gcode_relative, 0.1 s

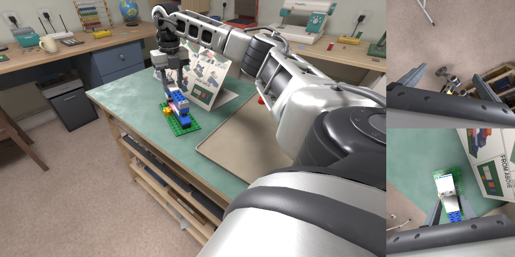R 526 -413 113, 0 0 -100, -37 -93 0, 43. L 301 471 123, 0 0 -100, 72 -69 0, 110. Base. Head -47 42. Camera 98 -61 404, 51 -54 -67, -73 -68 0

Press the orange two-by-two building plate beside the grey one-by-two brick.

T1 G91 G1 X0.0 Y0.0 Z0.0 A0.0 B0.0 C0.0 S41.7
